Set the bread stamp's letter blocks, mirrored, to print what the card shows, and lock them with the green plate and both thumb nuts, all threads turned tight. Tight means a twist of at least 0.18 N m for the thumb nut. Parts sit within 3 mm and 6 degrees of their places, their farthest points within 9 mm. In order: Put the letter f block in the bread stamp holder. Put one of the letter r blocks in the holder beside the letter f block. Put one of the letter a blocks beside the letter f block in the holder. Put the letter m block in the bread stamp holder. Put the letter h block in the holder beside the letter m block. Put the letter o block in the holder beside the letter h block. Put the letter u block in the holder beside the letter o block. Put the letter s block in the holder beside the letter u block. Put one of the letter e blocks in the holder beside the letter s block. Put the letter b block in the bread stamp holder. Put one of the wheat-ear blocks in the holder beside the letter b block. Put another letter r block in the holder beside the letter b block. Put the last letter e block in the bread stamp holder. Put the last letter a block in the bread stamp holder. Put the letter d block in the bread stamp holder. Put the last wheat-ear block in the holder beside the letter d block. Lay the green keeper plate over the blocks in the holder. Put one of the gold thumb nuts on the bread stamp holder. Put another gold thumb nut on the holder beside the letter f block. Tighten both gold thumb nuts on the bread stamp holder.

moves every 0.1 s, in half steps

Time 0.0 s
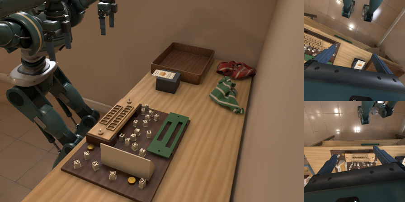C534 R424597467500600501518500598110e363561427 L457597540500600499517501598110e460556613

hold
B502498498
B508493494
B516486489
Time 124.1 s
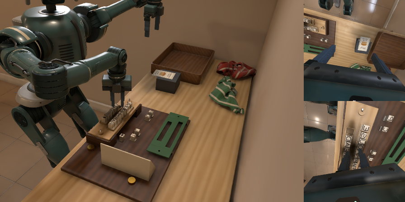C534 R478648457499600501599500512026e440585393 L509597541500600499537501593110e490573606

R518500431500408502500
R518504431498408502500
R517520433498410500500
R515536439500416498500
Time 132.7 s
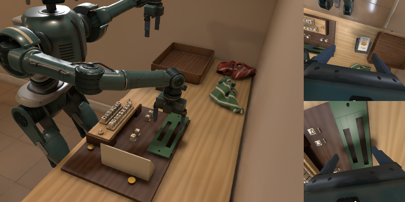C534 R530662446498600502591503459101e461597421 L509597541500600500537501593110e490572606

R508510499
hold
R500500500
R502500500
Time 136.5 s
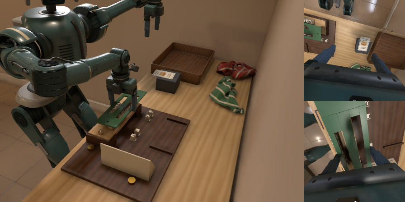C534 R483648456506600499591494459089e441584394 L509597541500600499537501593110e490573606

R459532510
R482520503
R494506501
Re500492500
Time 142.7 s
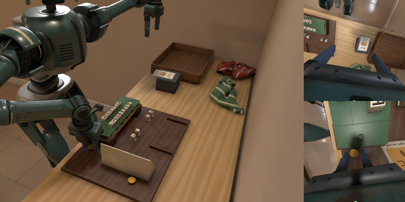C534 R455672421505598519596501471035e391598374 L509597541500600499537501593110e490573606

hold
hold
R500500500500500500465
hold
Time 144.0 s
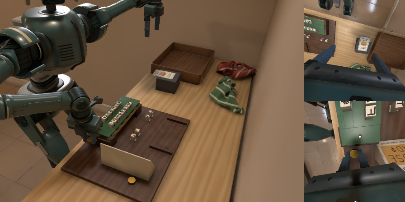C534 R455662421506598520596500471024e389594374 L509597541500600499537501593110e490573606

R506424511500494500500
R517448532500482500500
R528472557500470500500
R542490579500460502500e604482509
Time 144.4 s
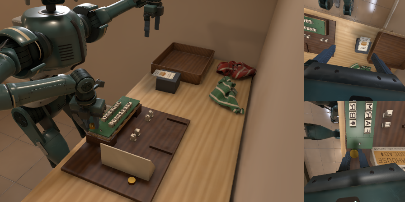C534 R459650429503598520599500484024e396591375 L509597541500600500537501593110e490573606

R548498592500454502500e624484522
R550500598500450500500e631490538
R550500598502448498500e624494549
R550500596502450498500
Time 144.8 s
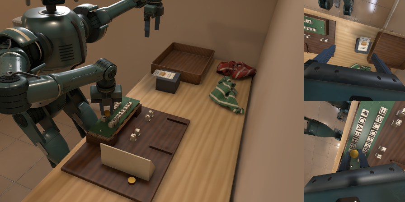C534 R469649449495598520598501521024e424588382 L509597541500600500537500593110e490573606

R548500596502450500500
R550500598500450500500
R550500596500450500500
R548500592500452500500
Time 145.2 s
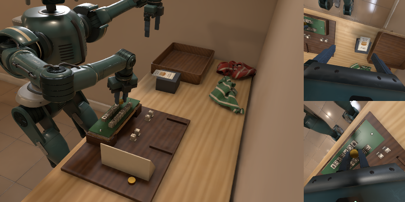C534 R480650471487598517583501556024e447589399 L509597541500600500537500593110e490573606

R545498585502456498500
R533500564502466498500
R520500542500478498500
R509500517500490500500
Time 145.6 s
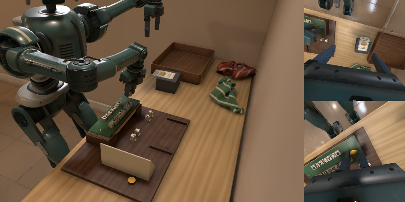C534 R487649485484598514566500575024e458590414 L509597541500600500537501593110e490573606

hold
R502500500
hold
R500502500
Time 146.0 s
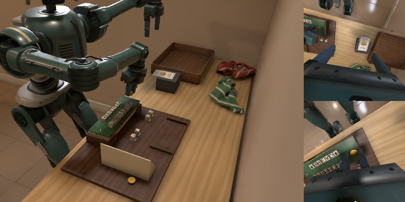C534 R488649486483598514565500576024e458590415 L509597541500600500537501593110e490573606

R498514500e500500500
R498526500
R498526500
R498522502
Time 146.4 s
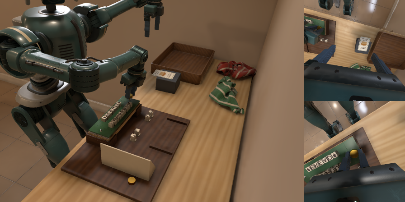C534 R488654486483598514565500576024e458592415 L509597541500600499537501593110e490573606

R500516500
R500512500500504498500
R500508500500526498500
R502504500500550498500
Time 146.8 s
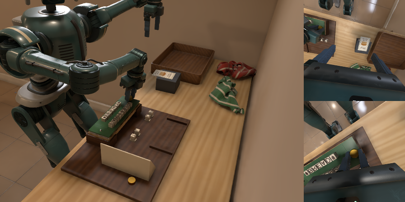C534 R487656486485598515570500571024e458593415 L509597541500600499537501593110e490573606

R502504500500560500500
R502504500500562500500
R502504500500564500500
R502504500500558500500e492486489
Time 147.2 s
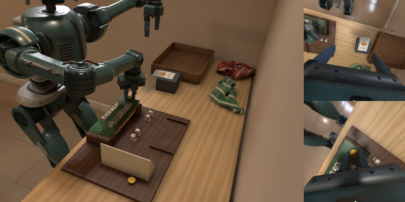C534 R488656486492598519595501533024e456592411 L509597541500600499537501593110e490573606

R502504500500536500500
R502504500500514500500
hold
hold
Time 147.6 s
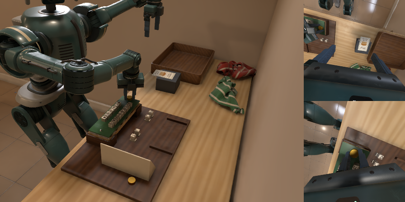C534 R488656486495598520598501517024e455590410 L509597541500600499537501593110e490572606

R500502500500500500510
R500498500
R501482496
R502464488
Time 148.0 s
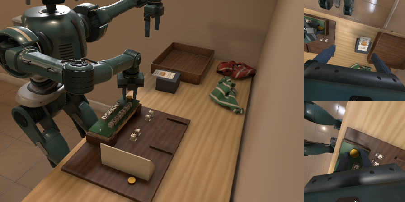C534 R488655485495598520598501517034e455589410 L509597541500600499537501593110e490572606

R502456461502502500500
R505458435
R507474408502504500500
R509492394504504501500
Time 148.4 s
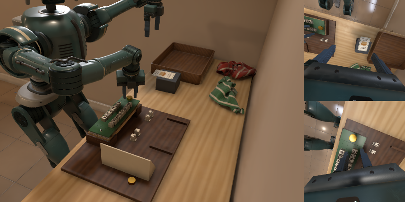C534 R489647472496598522599500515034e447586400 L509597541500600499537501593110e490572606

R510500385504506501500
R511500383504506501500
R509500383504504501500
R510502385502504502500
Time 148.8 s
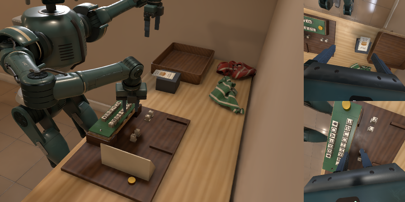C534 R491646447496596526599501512034e434589388 L509597541500600499537501593110e490572606

R510502385502506500500
R510500385504506499500
R510500385504504499500e463502481
R512500385502504500500e474500488
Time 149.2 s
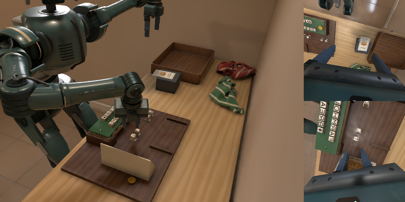C534 R493647425498596529600500508034e424591382 L509597541500600499537501593110e490572606

R512500385502506500500e478502491
R510500387504506501500e489506495
R509500392504504501500e500506500
R508500400502504500500e508502503
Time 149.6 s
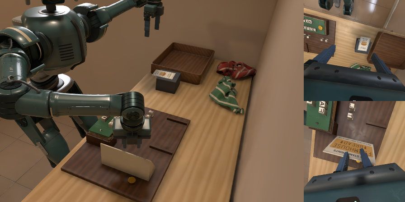C534 R495646397499594533600500504034e421592381 L509597541500600499537501593110e490572606

R507500422500504500500
R505500451500502500500
R503502479
R503506495
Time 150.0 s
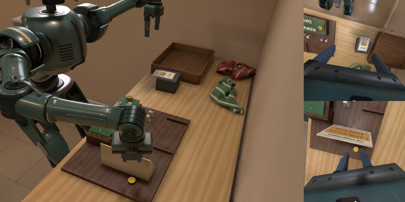C534 R496647385500594534600499503034e423592382 L509597541500600499537501593110e490573606

R502526500
R500550500
R500568500
R500574500
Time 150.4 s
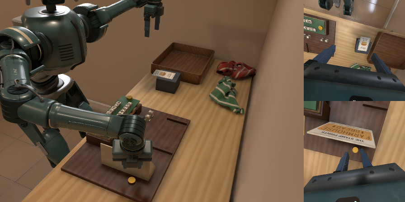C534 R496656385500594533600500502034e424596382 L509597541500600499537501593110e490573606

R500566502
R500546500
R500524500
hold
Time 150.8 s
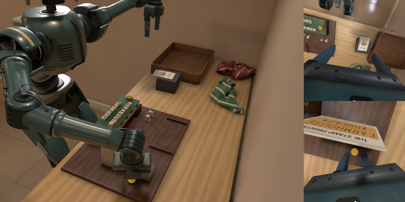C534 R496667385500594533600500502034e425601383 L509597541500600499537501593110e490573606

hold
hold
R500518500
R500534498
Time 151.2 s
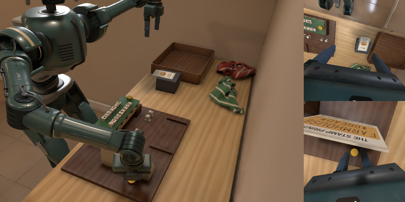C534 R496669385500594533600500502034e425602383 L509597541500600499537501593110e490573606

R500532498
R500518500
hold
hold
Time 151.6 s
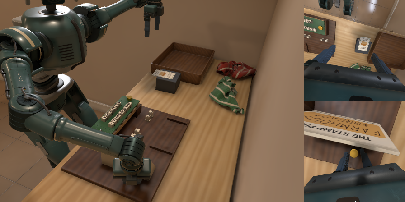C534 R496673385500594533600500502034e426604384 L509597541500600499537501593110e490573606

R500500500500500500466
hold
hold
hold
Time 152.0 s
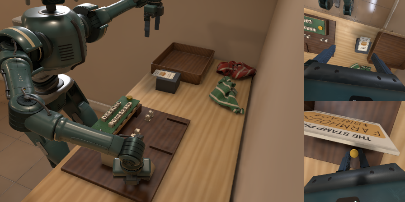C534 R496673385500594533600500502025e426604384 L509597541500600499537501593110e490573606

hold
hold
R500482500 L497500492500488500460
R502462500 L493500483500472500460
R502440500 L486500470500450500460
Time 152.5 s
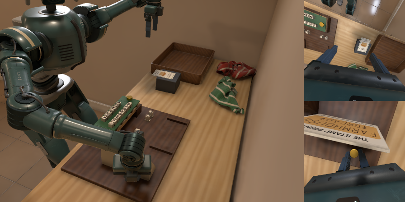C534 R496667385500594533600499502025e425602383 L508597538500600499523501597095e491572605

R500426500 L482500460500430500460
R500416500 L479500453500416500460e510468468
R498418502500498500500 L479500451500414500460e507464467
R490418514500488500500 L476500449500412500462e507466465
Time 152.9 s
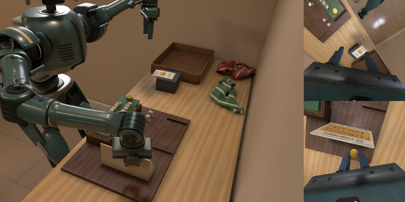C534 R496650385500594533600499504025e423595382 L504597527500600500463500593059e493566599

R478424531500474500500 L476502449500410500500e507468463
R462444556500450500500e485470494 L478508449500410498500e507468463
R446470576500432502500 L479518451500412498500e505472465
R438488590500420502500 L477544451498412500500e507480465
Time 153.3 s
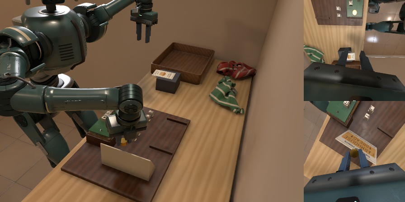C534 R486639399487595529590499543025e420589380 L499600516500600500413500550034e495559590

R435498592502416502500 L477568451498412500500e511490464
R435502594502414502500 L479580451500412500500e514492456
R435506592500414502500 L478582449500412500500e515492449
R438520588500418500500 L477580451498412500500e514494445
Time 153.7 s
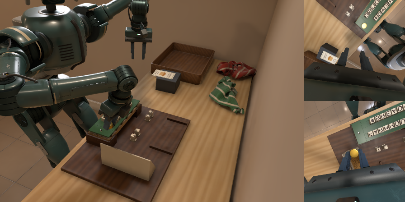C534 R474639416473595518553499585025e419589380 L495615506500600501400500494034e497557580

R443536583502424500500 L477582451498410498500e513494439
R459544563502442502500 L479580451500412498500e512496432
R473542540500462502500 L478580449500412500500e511500424
R488524518500484500500 L479580451498414500500e509504424
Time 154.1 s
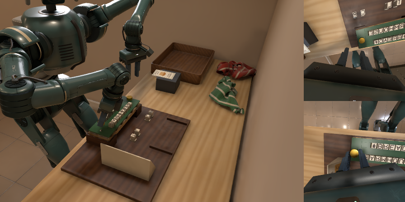C534 R464649431468595504509499600025e424592382 L490635493500600501431500428034e500556565

R497506505502496500500 L480578456498420500500e506508426
R500500500 L485562468500440500500
L491544479500462500500
L495522491500482498500
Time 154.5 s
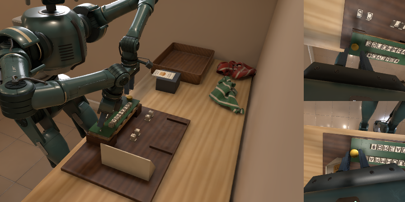C534 R464649431468595505509498600025e424592382 L487648487499600500464500407034e502558552

hold
L500500500
hold
R500502500 L502500500
R498514500498500500500 L504502499498500500500
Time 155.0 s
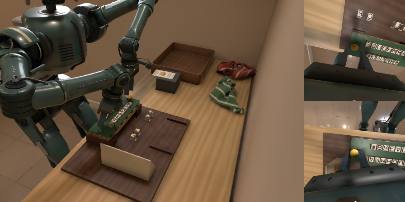C534 R464649431468595505509498600025e424592382 L487648487500600500464500407034e502558551

R496528501 L506508497
R496528501 L504516497
R498522500 L502524500
R500516500 L500528500
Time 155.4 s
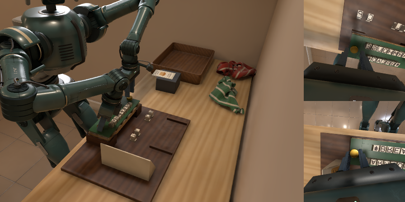C534 R463654431468595504509499600025e424595382 L488651486500600499464500407034e503560550

R502512500500504500500 L500528500
R500508500500526500500 L500522500
R500504500500550500500 L500514500
R500504500500560500500 L500508500
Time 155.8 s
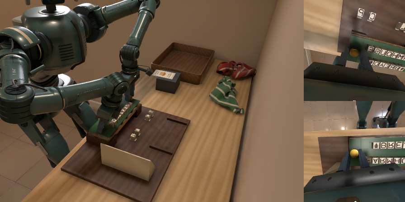C534 R464656431469594510528499596025e422596381 L488656486500600499464500407034e503562549

R500504500500562500500e468498486
R500504500500562500500
R500504500500558500500
R500504500500538500500
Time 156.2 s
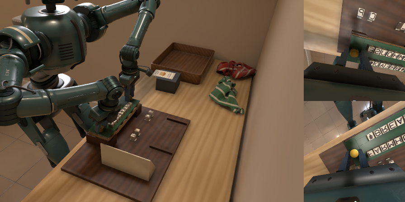C534 R464656431476594522567500575025e415596378 L488656487500600499464500407034e504562548

hold
hold
R502502500500500500510
R502502500495500495508
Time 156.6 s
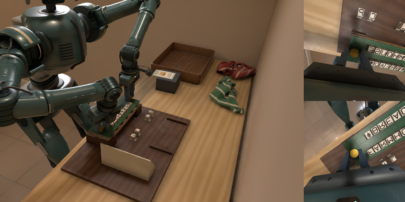C534 R464656431477594523571500571025e414596378 L488656486500600500464500407034e504562548

R502504500474500473500
R500506498457500456500
R498502500469500466500
hold
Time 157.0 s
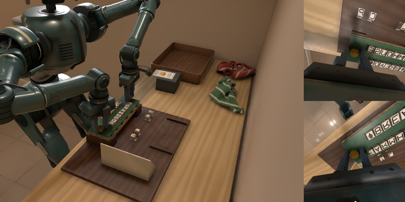C534 R464657430497600503571500571033e412594377 L488656487500600499464500407034e504562548

R502500500498500498500
hold
hold
R500500498500548500467e500494500 L500500500500550500466e498500500
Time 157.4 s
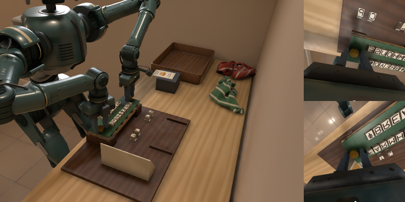C534 R464657430499600501571500571033e412594377 L488656486500600500464500407034e504562548

R500500498500598500500 L500500500500598500500e507518509
R500498500500616500500 L500500500500616500500
R500498502502616500500 L500500500500616500500
R500498502502616500500 L500500500500618500500e507516507
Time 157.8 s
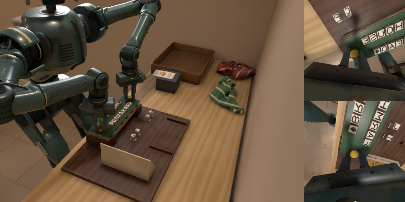C534 R464657430499600501600501499024e412594377 L488656486500600500408500460025e505566550

R502498502500618500500e502498500 L500500500498620500500
R502498502500618500500 L500500500498618500500
R502500502500618500500 L500500500500618500500
R502500500500618500500e502500498 L500500500500618500500
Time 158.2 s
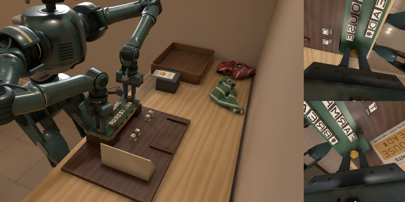C534 R463657430499600500563501422024e412595377 L488656486500600499411501546025e507569552

R502498500500616500500 L500500500500618500500
R504498499500618500500 L500500500500620500500e503512504
R504498499500618498500 L500500500500618500500
R504498499500618498500e500498498 L500500500500618500500
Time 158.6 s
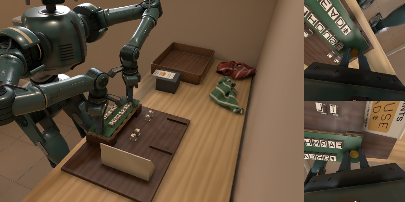C534 R463657430499600501481500402024e412595377 L488657487500600499480501598025e508573553

R504498499500616498500 L500500498500618500500
R504498497500616498500 L500500498500618498500e502506502
R504498497500618498500 L500500498498618500500
R504498497500618500500 L500500498500618500500
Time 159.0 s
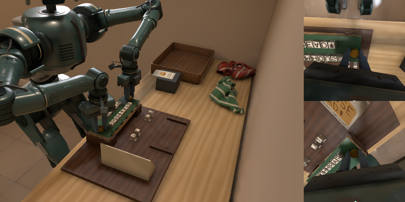C534 R463657431499600501412499452024e412595377 L488657487500600499563500578025e509575554

R504498497500618500500e500498500 L500500498500618500500e502506502
R502498498500616498500 L500500498498618500500
R502498498500600500510 L500500498500602500510
R502498498500522500507 L500500498500522500506
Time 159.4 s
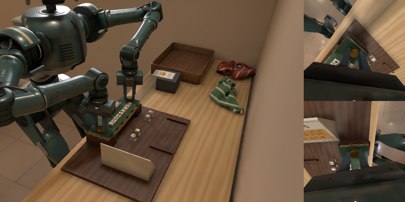C534 R464657430499600501406498533024e412596377 L488657487500600500600500505025e509577554

R502498500498438498500e502494500 L500500500498436500500e498492498
R500500500498396500500 L500500500500396500500
R500500500500390500500 L500500502500390500500
R500502500500390500500 L500500500500388500500e498490498
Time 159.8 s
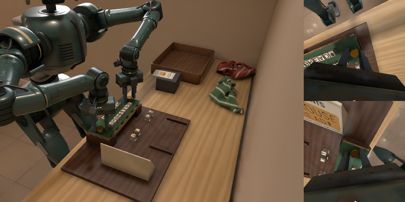C534 R464657430499600501404499472031e412595377 L488657486500600499578500562031e509576554

R500500500500390500500 L500500500500390500500
R500500500500388500500 L500500500500390500500
R500500500500390500500e500492500 L500500500500390502500e495486497
R500500500500388500500 L500500500500388502500
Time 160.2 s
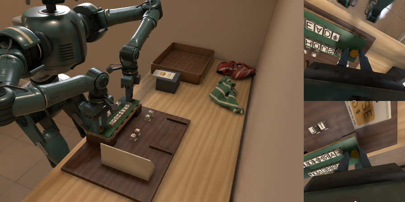C534 R464657430499600501447500415031e412595377 L488657486500600499517500599031e508574553

R500500500500388500500 L500500500500390500500
R498500500500388500500 L500500502500390500500
R500500500500390500500 L500500500500390500500e495486497
R500500500500390500500 L500500500500390500500
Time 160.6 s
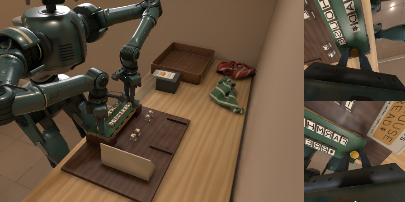C534 R464657430499600501537501407031e412595377 L488657487500600499431500572031e507571552

R500500500500390500500e502494500 L500500500500388500500
R500500500500390500500 L500500500500388500500
R500500500500390500500 L500500500500390500500
R500500500500390500500 L500500500500392500500e493482495
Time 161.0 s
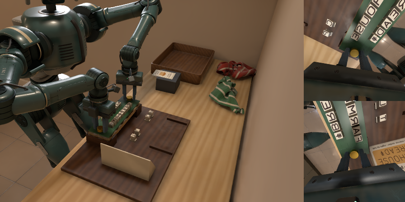C534 R464657430499600501594501465031e412594377 L488657486500600499400500497031e506568551

R500500500500390500500 L500500500500390500500
R500500500500390500500e502494502 L500500500500390500500
R500500500500390500500 L500500502500390500500
R500500500500388500500 L500500500500388500500e491478491
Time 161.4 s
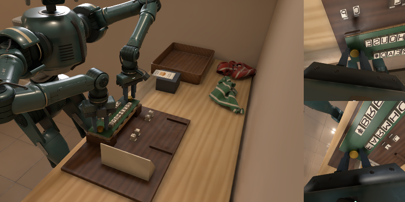C534 R464657430499600501589500545031e412593377 L488657487500600499434500425031e505565550

R500500500500388500500 L500500500500388500500
R500500500500390500500 L500500500500390500500
R500500500500404500469 L500500500500404500469
R500500500500482500500 L500500500500482500500e495492495
